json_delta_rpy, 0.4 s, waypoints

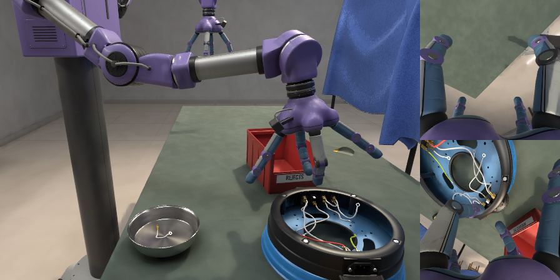R 790 -404 868, 22 -8 -97, -10 99 -10, 42, tips 0 -31 178, 143 0 160, 0 31 178, -146 0 158. L 444 406 1091, 0 0 -100, 0 -100 0, 195, tips 0 110 179, 110 0 179, 0 -110 179, -110 0 179. Camera 632 -1030 1152, -12 94 -32, 99 13 0

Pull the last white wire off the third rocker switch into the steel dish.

{"right": {"position": {"x": 5.3, "y": -41.1, "z": -0.5}, "grip": 0.09, "thumb": {"thumb_x": 0.0, "thumb_y": 12.1, "thumb_z": 0.2}, "index": {"index_x": 3.1, "index_y": 0.0, "index_z": -3.0}, "middle": {"middle_x": 0.0, "middle_y": -12.3, "middle_z": 0.4}, "ring": {"ring_x": -0.6, "ring_y": 0.0, "ring_z": 0.3}}, "left": {"position": {"x": -0.1, "y": 0.0, "z": -0.1}}}
